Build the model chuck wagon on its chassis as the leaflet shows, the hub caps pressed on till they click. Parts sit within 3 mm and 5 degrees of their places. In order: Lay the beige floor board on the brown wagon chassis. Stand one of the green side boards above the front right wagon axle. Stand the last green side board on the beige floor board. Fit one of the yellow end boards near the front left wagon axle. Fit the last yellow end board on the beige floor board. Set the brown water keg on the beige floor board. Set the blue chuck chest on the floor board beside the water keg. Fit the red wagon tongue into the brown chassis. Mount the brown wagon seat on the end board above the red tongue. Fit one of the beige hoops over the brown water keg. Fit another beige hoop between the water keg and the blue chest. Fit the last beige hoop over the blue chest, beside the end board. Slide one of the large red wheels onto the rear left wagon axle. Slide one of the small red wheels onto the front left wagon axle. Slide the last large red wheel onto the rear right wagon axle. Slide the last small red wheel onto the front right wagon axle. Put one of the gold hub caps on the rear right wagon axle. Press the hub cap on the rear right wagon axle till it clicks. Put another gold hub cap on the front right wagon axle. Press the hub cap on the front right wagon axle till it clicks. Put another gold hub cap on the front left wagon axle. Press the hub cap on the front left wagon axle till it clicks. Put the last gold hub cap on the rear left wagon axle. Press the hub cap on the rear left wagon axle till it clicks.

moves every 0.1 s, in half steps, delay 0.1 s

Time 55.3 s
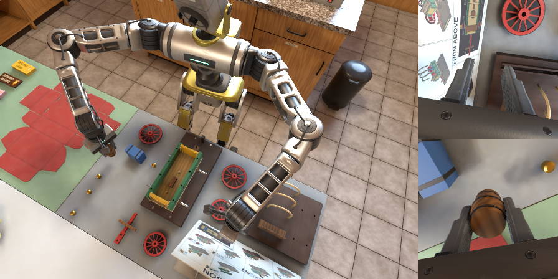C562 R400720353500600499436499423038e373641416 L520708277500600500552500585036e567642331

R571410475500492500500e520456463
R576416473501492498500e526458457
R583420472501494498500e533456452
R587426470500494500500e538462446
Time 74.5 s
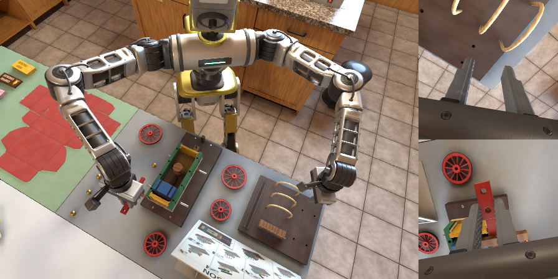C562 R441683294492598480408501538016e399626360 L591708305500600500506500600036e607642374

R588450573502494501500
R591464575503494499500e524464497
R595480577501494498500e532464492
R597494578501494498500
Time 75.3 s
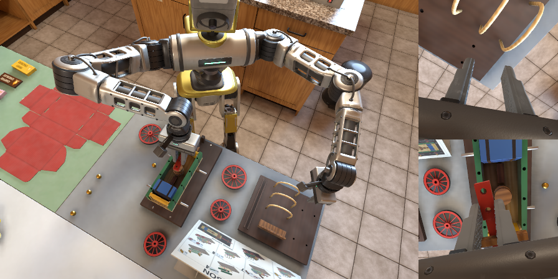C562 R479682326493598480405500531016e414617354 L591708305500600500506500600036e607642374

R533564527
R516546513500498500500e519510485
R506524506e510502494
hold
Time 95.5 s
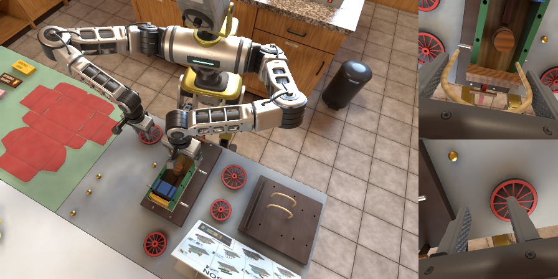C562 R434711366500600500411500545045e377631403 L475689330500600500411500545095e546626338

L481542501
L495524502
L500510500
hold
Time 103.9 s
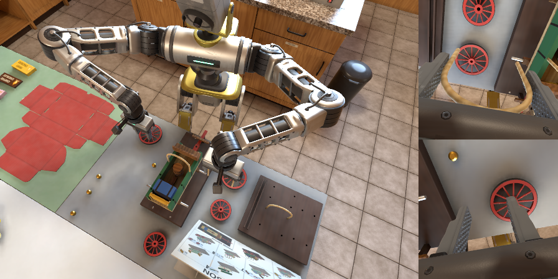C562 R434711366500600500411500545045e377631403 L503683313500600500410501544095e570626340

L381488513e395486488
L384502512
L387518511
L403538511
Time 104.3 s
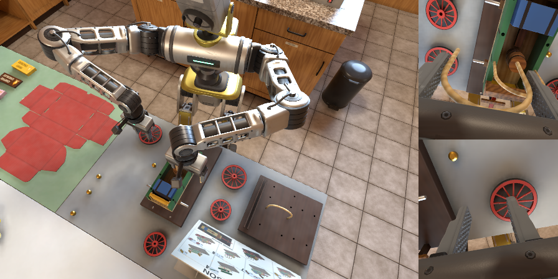C562 R434711366500600500411500545045e377631403 L477683316501600500410501544095e545626338

L428554507
L457556504
L481542501
L496524500
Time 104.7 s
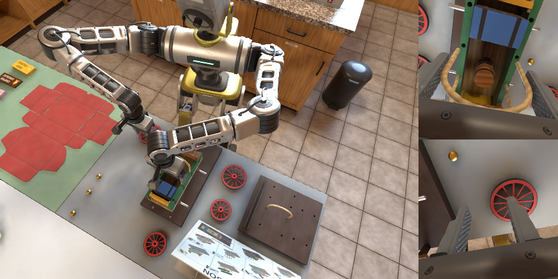C562 R434711366500600500411500545045e377631403 L466694317500600500410500544095e535632338

L498510499
hold
hold
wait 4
L502504501
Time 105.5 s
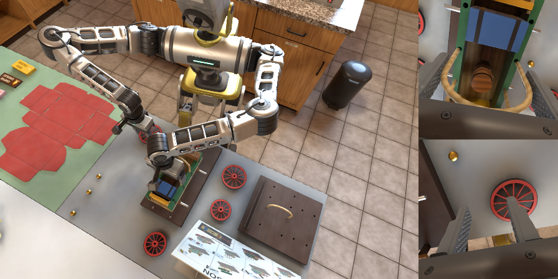C562 R434711366500600500411500545045e377631403 L466695317500600499410500544095e535633338

L502508501
L500510500
L499512502
L499512502
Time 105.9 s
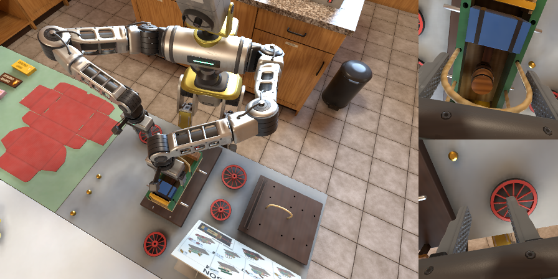C562 R434711366500600500411500545045e377631403 L466697317500600499410500544095e535634338

L500510500
L500512500
L500514500500502500500
L500510500
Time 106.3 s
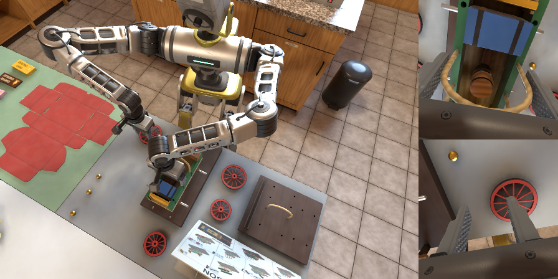C562 R434711366500600500411500545045e377631403 L466700317500600499410500544095e535635337

L500508500500502500500
L500506500
L500502500500502500500
hold
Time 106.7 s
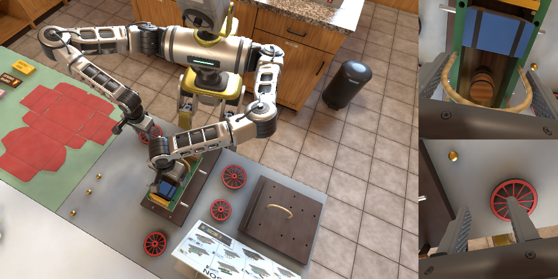C562 R434711366500600500411500545045e377631403 L466701317500600499411500545095e535635337

hold
hold
L500500500500500500513
hold
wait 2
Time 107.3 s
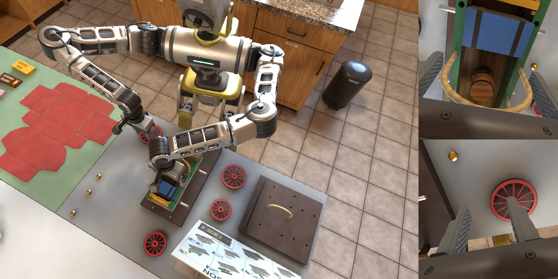C562 R434711366500600500411500545045e377631403 L466701317500600499411500545108e535635337

L500496500
L500488500
L500474500
L501460498
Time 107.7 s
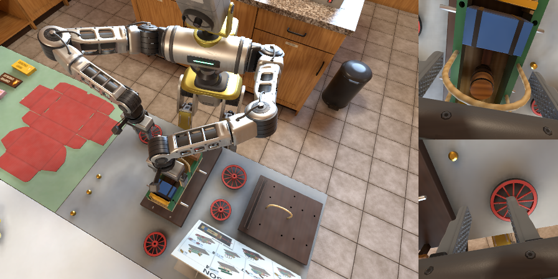C562 R434711366500600500411500545045e377631403 L466698317500600499411500546108e535634337

L500452500
L500448500
L505444498
L515442497
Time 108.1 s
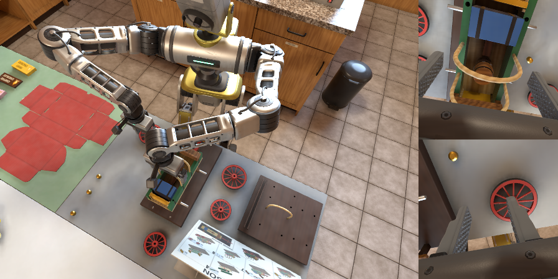C562 R434711366500600500411500545045e377631403 L466686317500600499411500545108e535629339

L537448490
L565464485
L591484479
L606502476
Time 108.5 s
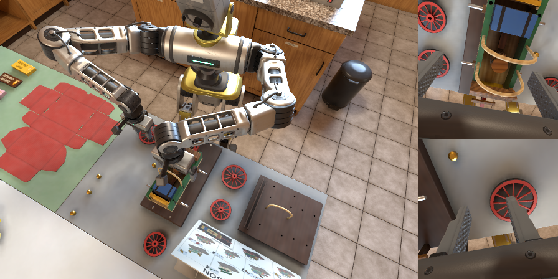C562 R434711366500600500411500545045e377631403 L480678314500600499411500545108e548624338

L615518473e604506502
L616528474e600508509
L614532475
L612536474
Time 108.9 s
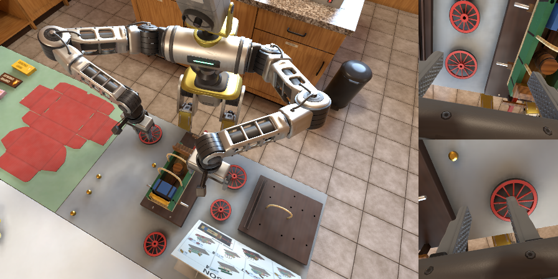C562 R434711366500600500411500545045e377631403 L505683308500600499411500545108e571627340

L612540474
L611542476
L609544475
L607548474
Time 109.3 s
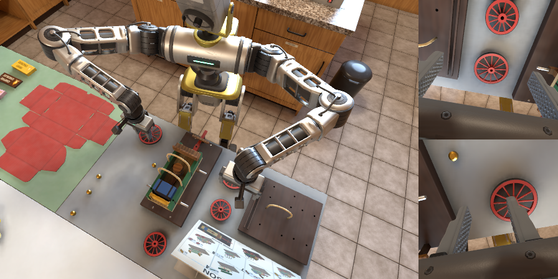C562 R434711366500600500411500545045e377631403 L530693303500600499411500546108e588633346

L606552476500498500500
L604554477e551522532
L601558477
L597564477
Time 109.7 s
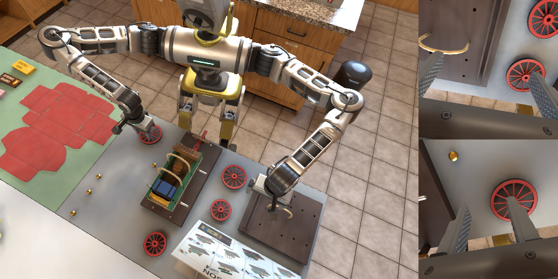C562 R434711366500600500411500545045e377631403 L553705298499600499411500545108e600639353

L586572480
L566576483
L542574489
L521568495
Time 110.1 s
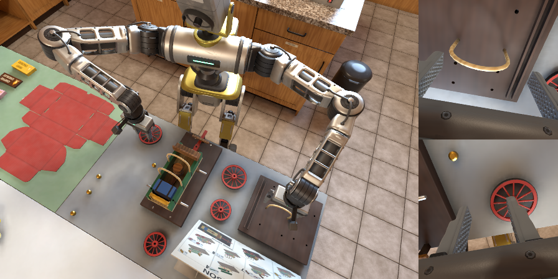C562 R434711366500600500411500545045e377631403 L568721295500600500411500545108e603646355

L507560499500500500500
L503552499
L500542500
L498530499
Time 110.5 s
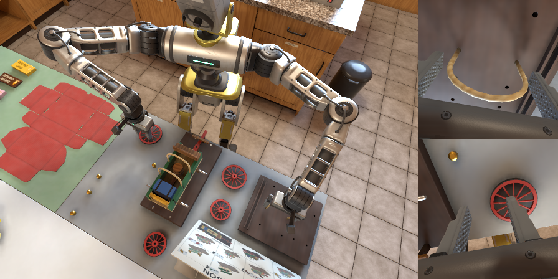C562 R434711366500600500411500545045e377631403 L569733294500600500411500545108e601651353

L498516499
L500506500
hold
hold
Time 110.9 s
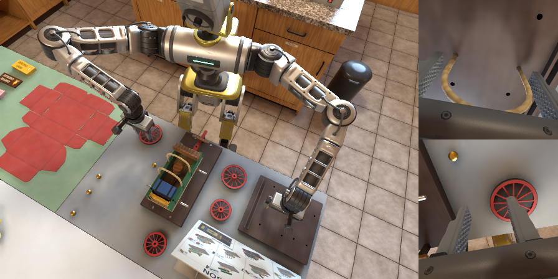C562 R434711366500600500411500545045e377631403 L569735294500600500411500545108e601652353

hold
L500498500500500500477
hold
hold
hold
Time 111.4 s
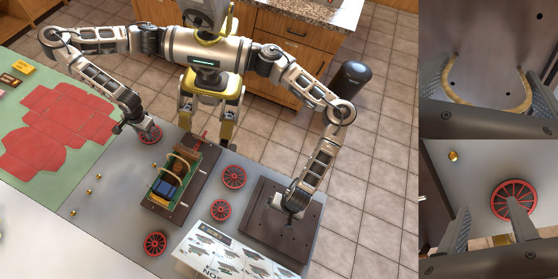C562 R434711366500600500411500545045e377631403 L569735294500600500411500545095e601652353

L500498500
L500490500
L496476500
Re500500500 L490456501e502478501
L474438502
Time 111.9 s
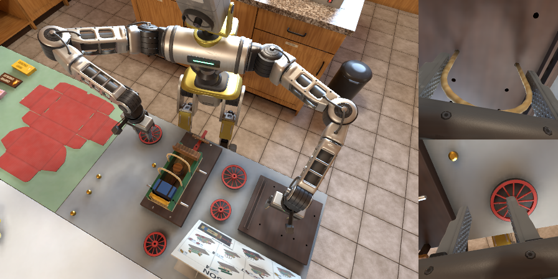C562 R434711366500600500411500545045e377631403 L568730294499600499411500545095e602649354

L452422504
L431416506
L416418509
L405424508
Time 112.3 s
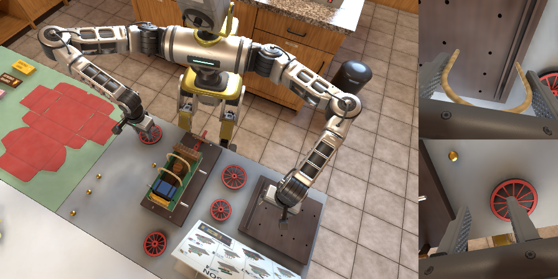C562 R434711366500600500411500545045e377631403 L554712296500600499411500545095e599642351

L399428509e449464468
L397432510e442462469
L395434509
L393438508
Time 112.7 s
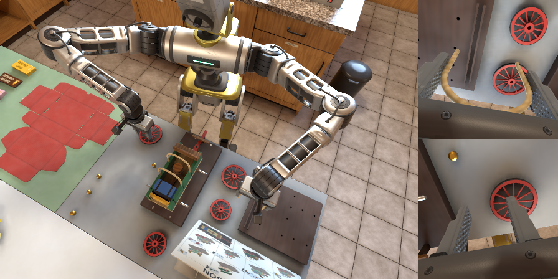C562 R434711366500600500411500545045e377631403 L531697297500600500411500545095e586635344

L391442509
L390446511
L388450510
L384456508
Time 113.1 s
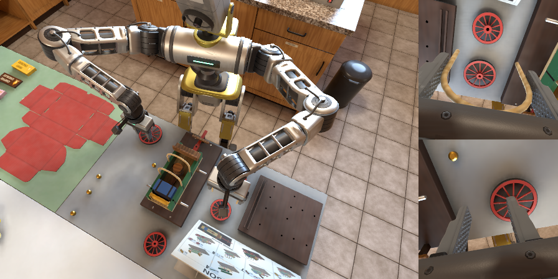C562 R434711366500600500411500545045e377631403 L507684299500600500411500545095e568629339

L383462510
L382472511
L380482512
L383504510
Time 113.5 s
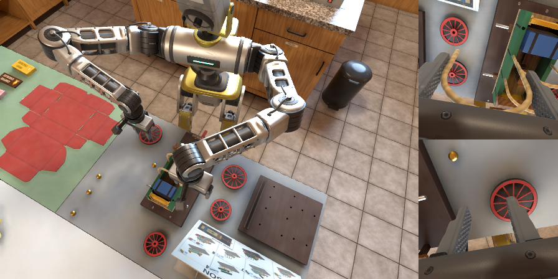C562 R434711366500600500411500545045e377631403 L481678301500600500411500545095e543627338

L391530509
L412554507
L439572503497498501500
L466570500
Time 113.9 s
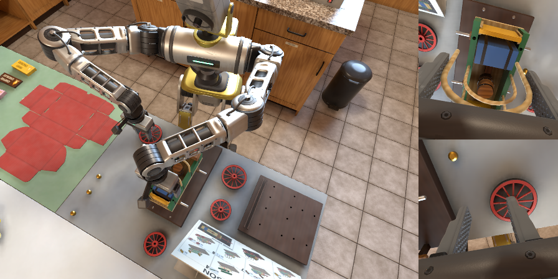C562 R434711366500600500411500545045e377631403 L461688303500600500410500544095e522635342

L487550500
L496526500
L500510500
hold
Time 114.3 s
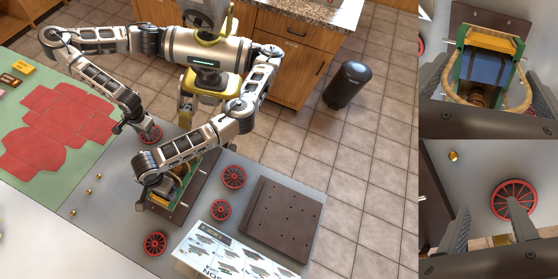C562 R434711366500600500411500545045e377631403 L459695303500600499410500544095e520639342

hold
hold
L500500500
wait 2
L500502500
L501506503500502500500
L501510503
L500510500
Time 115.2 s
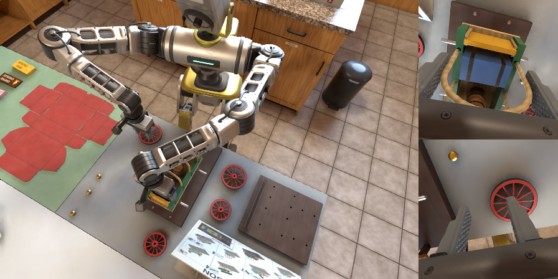C562 R434711366500600500411500545045e377631403 L459696303499600499411500545095e521639341

L500510500
L500510500
L501510498
L500510500500498500500
